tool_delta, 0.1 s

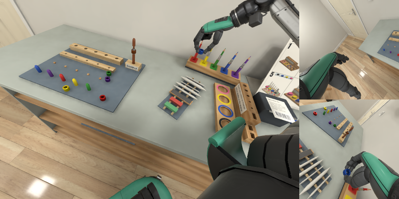R 261 227 500, 4 99 11, -92 0 39, 15, tips 14 32 124, 24 62 125, 6 61 125, -10 43 56, -22 42 51. L -450 -87 93, 0 100 0, 76 0 -65, 96, tips 15 12 123, 21 -106 124, 4 -106 125, -13 -107 122, -28 -104 102. Base. Head -32 39. Camera 1202, 9 76 64, 99 -12 0

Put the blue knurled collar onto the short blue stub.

R465455499501500503486t501509497i499495498m500496498r500499500l501499501 L500500500 B500500500 E500500
